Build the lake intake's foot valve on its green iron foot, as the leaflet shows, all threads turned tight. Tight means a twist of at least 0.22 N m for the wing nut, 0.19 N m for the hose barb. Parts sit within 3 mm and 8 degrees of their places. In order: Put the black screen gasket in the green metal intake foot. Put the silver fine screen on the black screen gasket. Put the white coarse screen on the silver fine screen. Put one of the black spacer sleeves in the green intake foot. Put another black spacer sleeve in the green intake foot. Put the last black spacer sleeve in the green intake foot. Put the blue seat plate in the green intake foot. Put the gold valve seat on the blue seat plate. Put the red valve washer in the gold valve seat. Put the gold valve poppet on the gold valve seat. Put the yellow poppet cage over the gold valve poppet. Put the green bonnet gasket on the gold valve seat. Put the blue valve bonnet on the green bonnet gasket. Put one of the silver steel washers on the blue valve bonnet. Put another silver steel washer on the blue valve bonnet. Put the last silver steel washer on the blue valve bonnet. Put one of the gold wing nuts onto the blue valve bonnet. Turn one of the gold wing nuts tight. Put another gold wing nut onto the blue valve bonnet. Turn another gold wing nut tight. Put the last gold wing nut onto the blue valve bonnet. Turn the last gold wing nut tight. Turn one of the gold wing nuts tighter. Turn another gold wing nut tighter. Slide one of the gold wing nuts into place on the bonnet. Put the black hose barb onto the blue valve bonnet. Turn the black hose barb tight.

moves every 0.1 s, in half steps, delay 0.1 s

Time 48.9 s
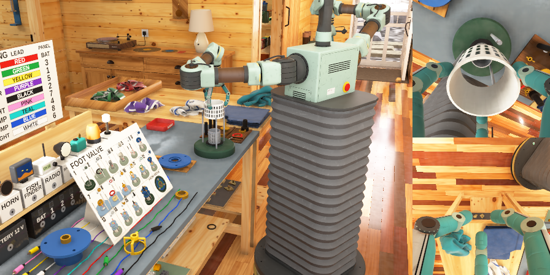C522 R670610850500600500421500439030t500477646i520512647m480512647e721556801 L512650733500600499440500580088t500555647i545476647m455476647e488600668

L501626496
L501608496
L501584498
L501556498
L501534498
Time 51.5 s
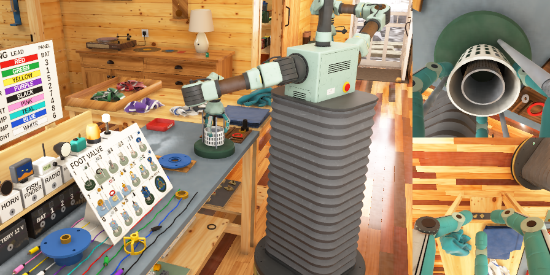C522 R670610850500600500421500439030t500477646i520512647m480512647e721556801 L511681733500600500440500580088t500555647i545476647m455476647e491617666

hold
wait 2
Lt500494500i490505499m510505499
L501496498t500498500i497502500m503502500
L501484498t500501500i501500500m499500500
L501472498t500502500i502499500m498499500
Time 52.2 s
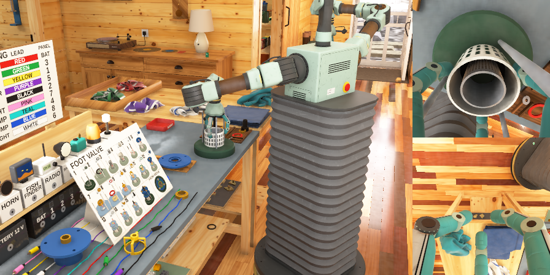C522 R670610850500600500421500439030t500477646i520512647m480512647e721556801 L511682733500600500440500580089t500555647i545476647m455476647e491618666

L501466498t500503500i503498500m497498500
L501468498t500504500i503498500m497498500
L501478496t500506500i506495500m493495500
Lt500503500m495496500
hold
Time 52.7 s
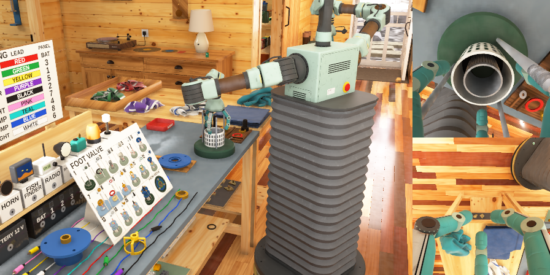C522 R670610850500600500421500439030t500477646i520512647m480512647e721556801 L512677733499600500440500580102t500561647i550472647m449472647e490615666

Lm499498500
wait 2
L501484498t500489500i493503500m507504500
L501464498t500487500i490505500m510506500
L500430500i490505500m510506500
L501404502t500494500i490506500m510506500
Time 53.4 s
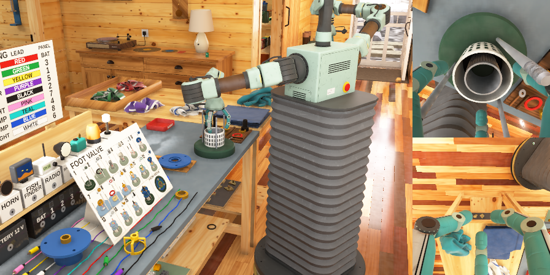C522 R670610850500600500421500439030t500477646i520512647m480512647e721556801 L512673732500600500440500580089t500551647i546473647m454474647e490612666

L501392517i490506500m510506500
L501396538t500497500i490506500m510506500
L503424570t500491500i489506500m511506500
L504458599500498500500t500488500i489506500m511506500
L506494616t500488500i489506500m511506500
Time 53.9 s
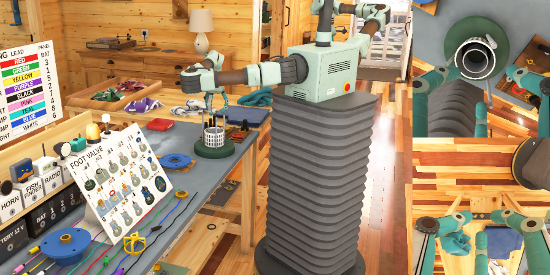C522 R670610850500600500421500439030t500477646i520512647m480512647e721556801 L512654740500600500440500580061t500543647i532481647m468482647e488604677

L503518624500496500500t500487500i495503500m505503500
L503532624t500489500i495503500m505503500
L504538622t500497499i495503499m505503499
L505540620502498501500t500495497i489506496m511506496
L505540620t500497499i497502499m503502499
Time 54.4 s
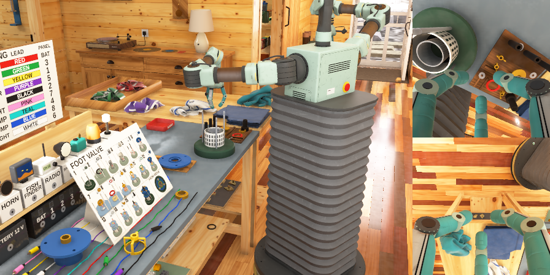C522 R670610850500600500421500439030t500477646i520512647m480512647e721556801 L512658765500600499438501579037t500527647i523487647m477487647e492606698

L504540622502498501500t500493499i495503498m505503498
L503540624502498501500t500491498i494504497m506504497
L504544622502496501500t500502501i502499501m497498501
L503546618t500504502i506497503m494497503
L502552607i507496503
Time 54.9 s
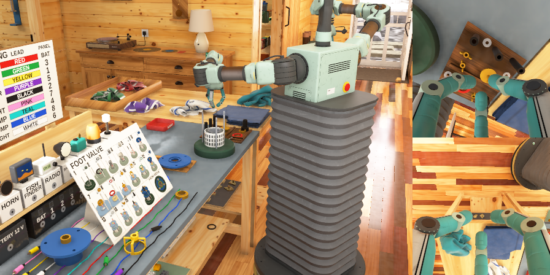C522 R670610850500600500421500439030t500477646i520512647m480512647e721556801 L513667791501600499437501578019t500520644i514492643m486492643e502610722

L502556592
L501556567
L502552544501498502500m499499500
L500540521
L500526508
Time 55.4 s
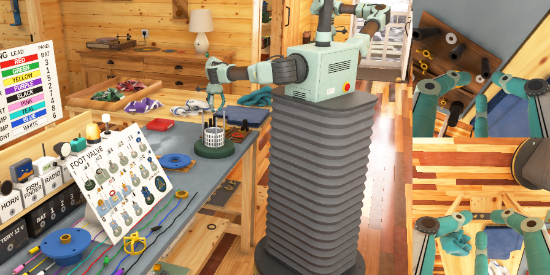C522 R670610850500600500421500439030t500477646i520512647m480512647e721556801 L514679810501600499436501577033t500525647i521488646m479488647e518614740

L498512499
L499504496502500501500
hold
hold
hold
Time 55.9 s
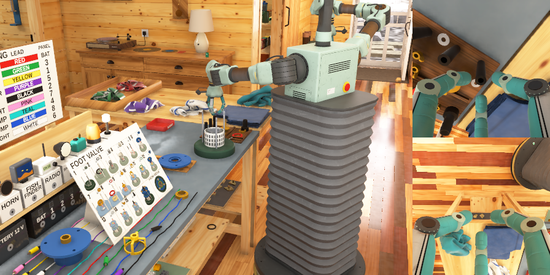C522 R670610850500600500421500439030t500477646i520512647m480512647e721556801 L514683812500600500436500577034t500525647i521488646m478487647e520616742

hold
hold
hold
L500496494
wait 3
L501510496
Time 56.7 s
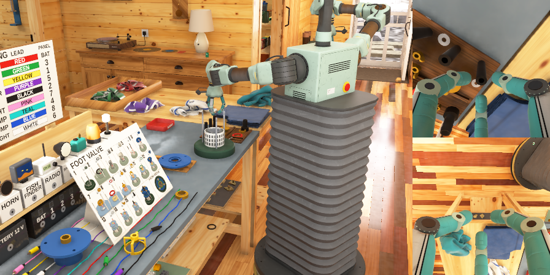C522 R670610850500600500421500439030t500477646i520512647m480512647e721556801 L514682812500600500436500577034t500525647i521488646m478487647e520616741

L503522497
L503528497
L502522499
L501512496
L501506496
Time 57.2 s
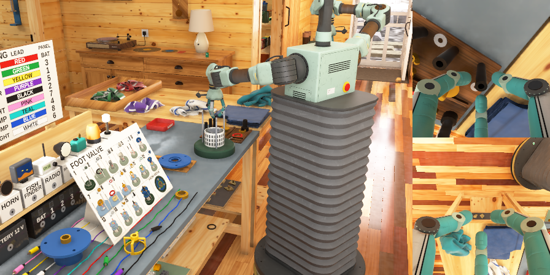C522 R670610850500600500421500439030t500477646i520512647m480512647e721556801 L514687812500600500436500577034t500525647i521488646m478487647e521618742

hold
hold
hold
L501496496t500495500i497502500m504502500
Lt500487500i490506500m511506500
Li490506500
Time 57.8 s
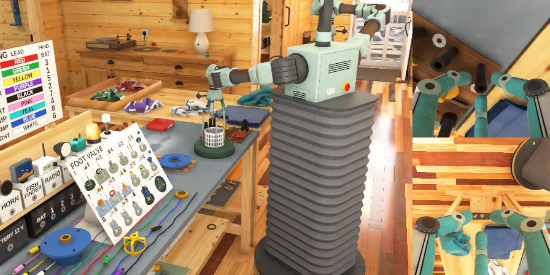C522 R670610850500600500421500439030t500477646i520512647m480512647e721556801 L514688812500600500436500577026t500521647i519489647m481489647e522619742

Lt500495498i494503498m507504497
Lt500497499i497501499m503502499
Lt500495498i495503497m506504497
Lt500490496i489506495m511506495
Lt500485493i483510490m518510489
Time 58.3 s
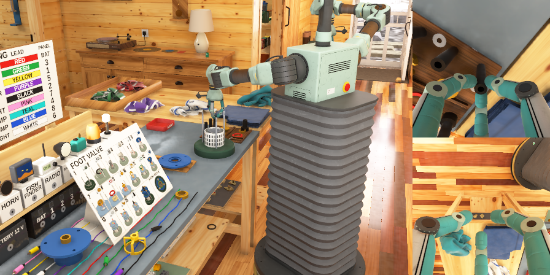C522 R670610850500600500421500439030t500477646i520512647m480512647e721556801 L514688812500600500436500577014t500514647i513492646m487492647e521619742

L501496496t500484492i481511489m520511488
L501488496t500486493i483510490m519511489
L501476496i484510490m518511489
L499456496t500488494i485509491m517510490
L500440492m516510490
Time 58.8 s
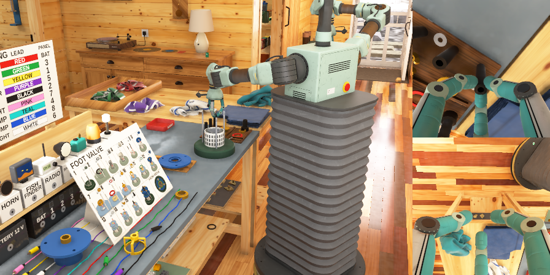C522 R670610850500600500421500439030t500477646i520512647m480512647e721556801 L514686812500600500436500577011t500512646i512493646m488492647e521618742

L500420471500496500500t500489494i486508492m515510491
L499408446500494500500m515509491e443464452
L499408416501488498500t500489495i487508493
L499418396501486498500
L499428383501484498500
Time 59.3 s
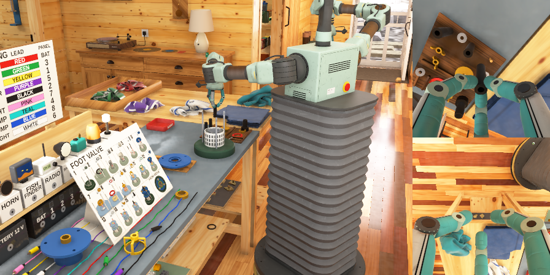C522 R670610850500600500421500439030t500477646i520512647m480512647e721556801 L514667801500600501432499573012t500513646i513493646m488493647e508610729

L499438377498482499500
L500442373498482499500i487507493m514509492
L500446371498482499500t500490495i488507493m513508492
L500446371499482498500m513508493
L498446370499482498500i488507494
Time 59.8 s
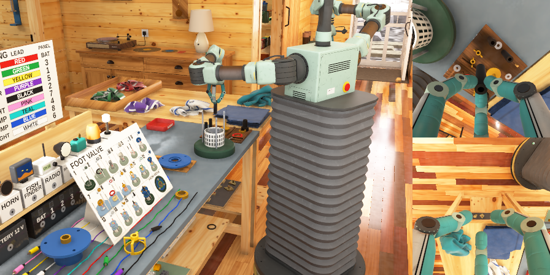C522 R670610850500600500421500439030t500477646i520512647m480512647e721556801 L514656777499600501424499565012t500513646i513493646m487493647e496606711

L498446372499482498500i489507494
L498446370498482499500
L500446373498482499500t500491495m512508493
L500446373498482499500
L500446373499480498500
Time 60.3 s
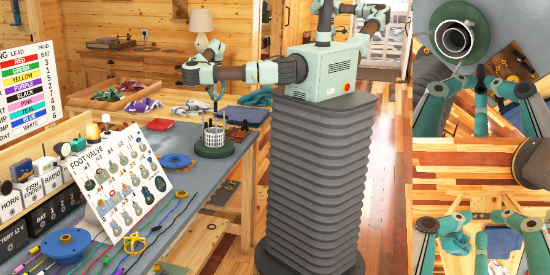C522 R670610850500600500421500439030t500477646i520512647m480512647e721556801 L513645750499600501416499554012t500513646i513493646m487493647e489601688

L500450373499480498500
L499458375499482498500t500489495i487507493m514508492
L499472383498484499500m515509492
L499492404498488499500
L499510431498490499500i487508493
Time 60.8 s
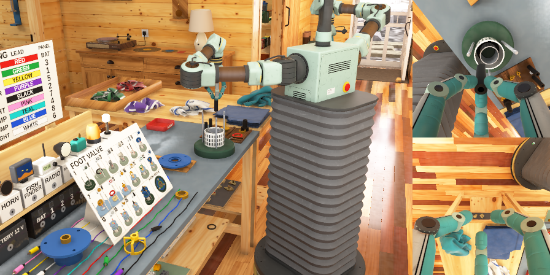C522 R670610850500600500421500439030t500477646i520512647m480512647e721556801 L513637725500600501409500542012t500513646i512493646m487493647e489597663

L501520461m514508492
L501520482
Lt500490495i488507493m513508492
L501504496i489506494m513508493
hold
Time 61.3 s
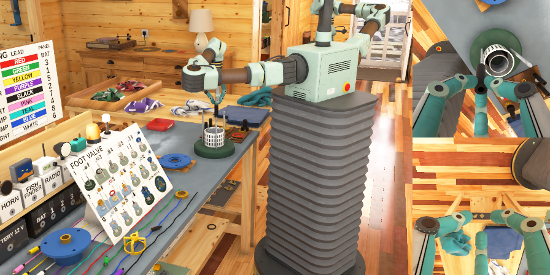C522 R670610850500600500421500439030t500477646i520512647m480512647e721556801 L513640718500600500408500539012t500513646i512493646m487493647e490598654

Lm512507493
Lt500491496
hold
hold
hold
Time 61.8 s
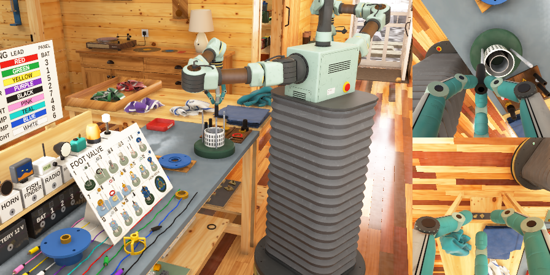C522 R670610850500600500421500439030t500477646i520512647m480512647e721556801 L513640718500600500408500539012t500513647i512493646m487493647e491598654

L500500500
hold
Li490506495
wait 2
L500496500502500501500m511507494
hold
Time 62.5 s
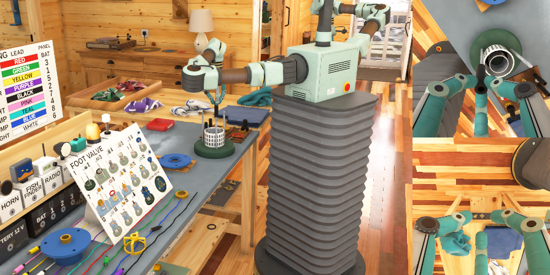C522 R670610850500600500421500439030t500477646i520512647m480512647e721556801 L513640718500600500408500539012t500513647i513493646m488493647e490598654

L499498502
L500504500502500499500
L500508500
L499510498
L499510498
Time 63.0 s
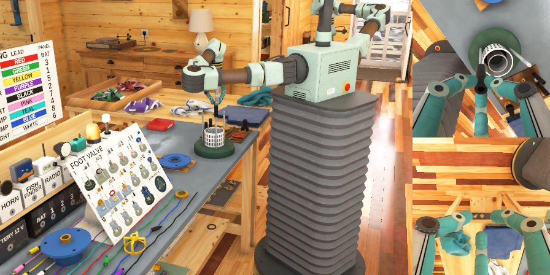C522 R670610850500600500421500439030t500477646i520512647m480512647e721556801 L513641719501600501408500539012t500513647i513493646m487493647e491599653

L501510496
L501508496
hold
L501498498
hold
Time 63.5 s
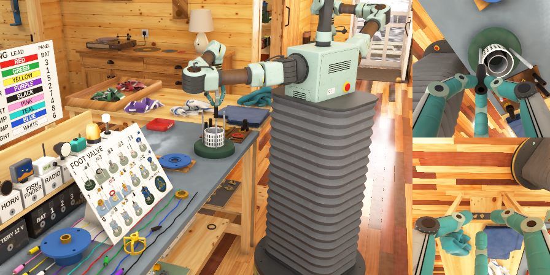C522 R670610850500600500421500439030t500477646i520512647m480512647e721556801 L513642719501600502408500539012t500513647i513493646m487493647e491599653

hold
hold
hold
hold
L501498496
L501496496
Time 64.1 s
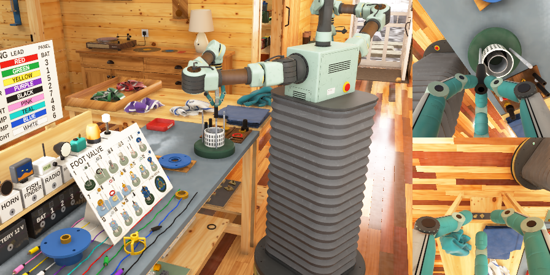C522 R670610850500600500421500439030t500477646i520512647m480512647e721556801 L513642719501600501408500539012t500513647i513493646m487493647e491599653

L501494496
L501496496
L501498496
L501502496
L501506496
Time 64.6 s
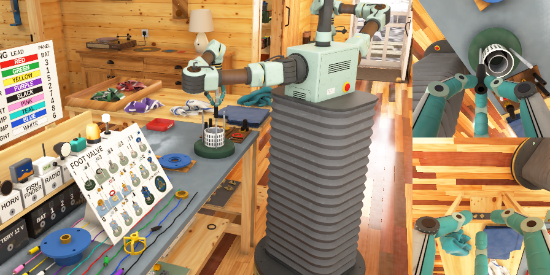C522 R670610850500600500421500439030t500477646i520512647m480512647e721556801 L513642718501600501408500539012t500513647i513493646m487493647e491599653

L501506496
L501504498
L501502498
hold
hold
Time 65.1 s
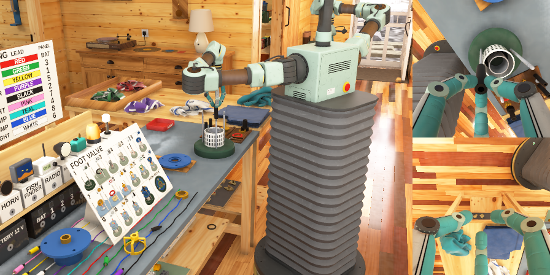C522 R670610850500600500421500439030t500477646i520512647m480512647e721556801 L513643718501600501408500539012t500513647i513493646m487493647e491600652

hold
L501508498
L501520496
L501540496
L501556496
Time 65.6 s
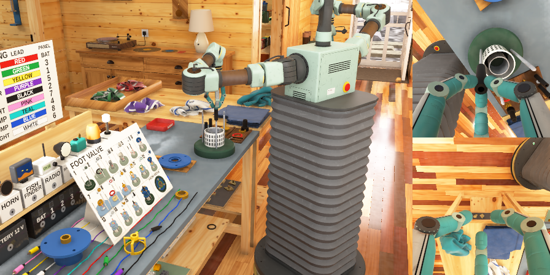C522 R670610850500600500421500439030t500477646i520512647m480512647e721556801 L513646718501600501408500539012t500513647i513493646m487493647e491600652

L501570498
L501578498
L501582498
L501582498
L501578496
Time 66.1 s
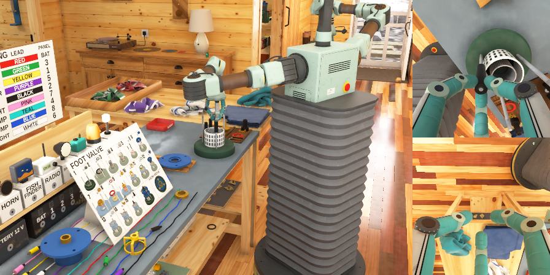C522 R670610850500600500421500439030t500477646i520512647m480512647e721556801 L513662718501600501408500539012t500513647i513493646m487493647e492607651

L501572496
L501558498
L501546498t500491496i491506495m511506494
L501530498
L501518498
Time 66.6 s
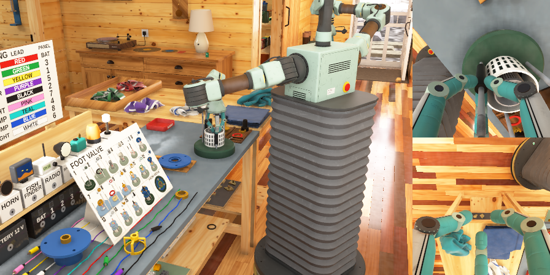C522 R670610850500600500421500439030t500477646i520512647m480512647e721556801 L513675718501600501408500539012t500513647i513493646m487493647e493613650

L501508498
hold
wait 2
Lt500496498i495503498m505503498
L501494498t500501500i499500500m501500500
L501480498t500502500i501499500m499499500
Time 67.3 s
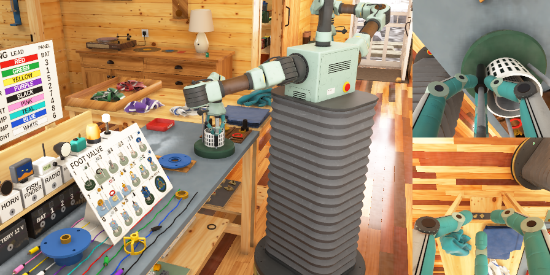C522 R670610850500600500421500439030t500477646i520512647m480512647e721556801 L513677718501600501408500539012t500513647i513493646m487493647e493614650

L501458498t500503500i502499500m498499500
L501426498t500503499i503498499m497498499
L501400498t500507500i507496500m493496500
L501390504t500508500i507496500m493496500
L500396515
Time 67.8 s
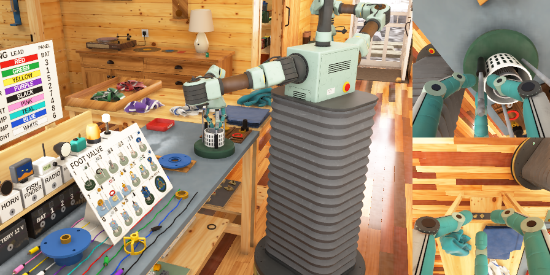C522 R670610850500600500421500439030t500477646i520512647m480512647e721556801 L513667718500600502408500539021t500518646i516491646m484490647e492610650

L499426548
L496460584i501499500
L494494613498498499500
L493518625
L493530629499498502500
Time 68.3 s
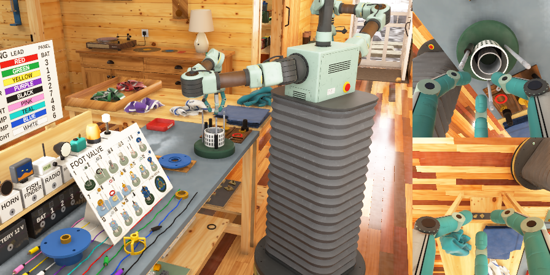C522 R670610850500600500421500439030t500477646i520512647m480512647e721556801 L512653730501600501408500539034t500525647i522488647m478487647e489606664

L493536629
L494538627
L492540627
L492540627
L492540629
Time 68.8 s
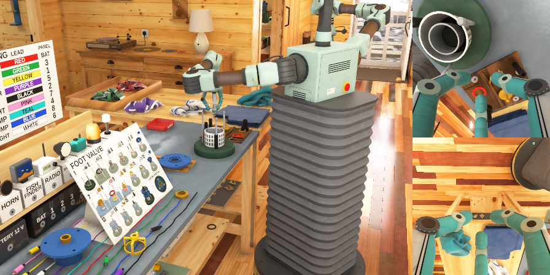C522 R670610850500600500421500439030t500477646i520512647m480512647e721556801 L510661758501600500408500538034t500525647i522488647m478487647e491611691

L492542629
L492544627501498502500
L493550617
L493556602
L495558576
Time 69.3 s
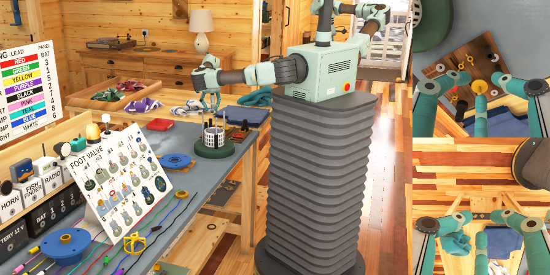C522 R670610850500600500421500439030t500477646i520512647m480512647e721556801 L509671786500600500407500538034t500525647i522488647m478487647e500614716

L496554551
L497542524
L497528510
L498514501
hold
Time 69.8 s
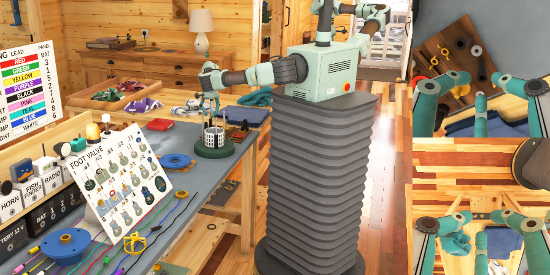C522 R670610850500600500421500439030t500477646i520512647m480512647e721556801 L508682798500600500407500537034t500525647i522488647m478487647e508619727

hold
L501498496
hold
hold
L499510496
L502524494
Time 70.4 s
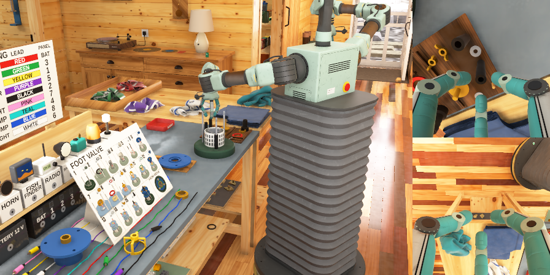C522 R670610850500600500421500439030t500477646i520512647m480512647e721556801 L508682798500600500407500537034t500525647i522488647m478487647e508620727

L502528494
L501522496
L501512498
hold
hold
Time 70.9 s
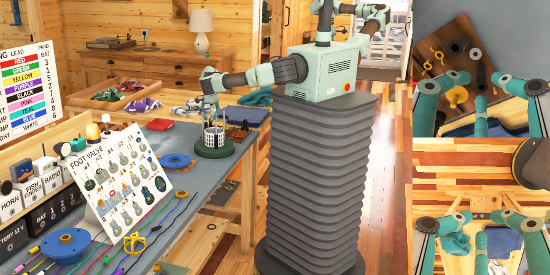C522 R670610850500600500421500439030t500477646i520512647m480512647e721556801 L508687797500600500407500537034t500525647i522488647m478487647e509623726

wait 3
L499496496
hold
hold
Lt500491500i493504500m508505499
Lt500488500i489506500m511506499
Lt500497499i498501499m503502499
Lt500493497i491505496m510506496
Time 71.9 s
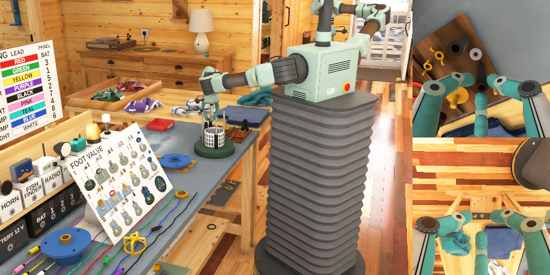C522 R670610850500600500421500439030t500477646i520512647m480512647e721556801 L508687797500600500407500537018t500516647i515491647m485491647e509623726

Lt500498500i498501500m502501500
Lt500492498i491505497m508505497
Lt500488495i485509492m514508492
Lt500484491i480512487m519511487
L499494496t500485492
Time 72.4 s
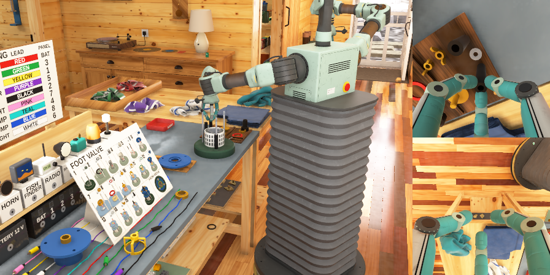C522 R670610850500600500421500439030t500477646i520512647m480512647e721556801 L508687797500600500407500537012t500514646i512493646m488493646e509623726

L501484496
L499466496i481510488
L500448494
L497426480
L493406458
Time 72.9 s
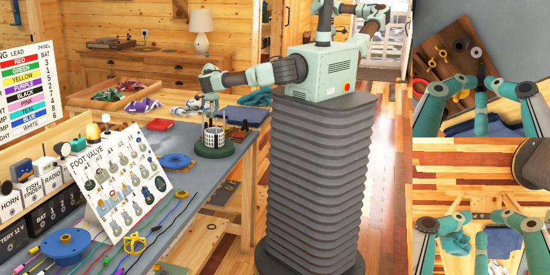C522 R670610850500600500421500439030t500477646i520512647m480512647e721556801 L508682797499600501407499537011t500513646i512493646m488493645e508620726

L489398432
L484398412499502498500
L482406399
L482412391
L481416386
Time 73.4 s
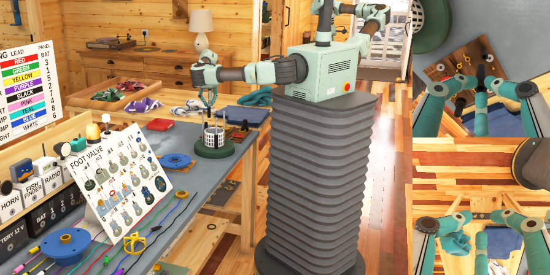C522 R670610850500600500421500439030t500477646i520512647m480512647e721556801 L505661782500600501408500538011t500513646i512493646m488493645e498609713

L481418386
L479418386
L480420384
L480424384
L481434386498502499500m518509489
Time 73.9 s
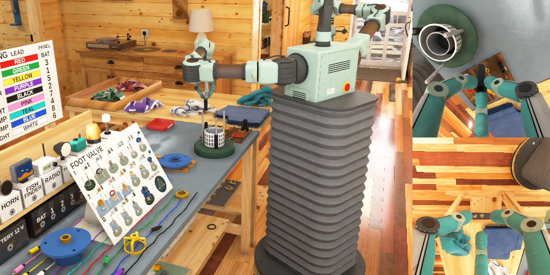C522 R670610850500600500421500439030t500477646i520512647m480512647e721556801 L500643755500600501408500538011t500513646i512493646m488493645e489597686

L482454397
L487480415e497498424
L490500441
L495512467
L498512487
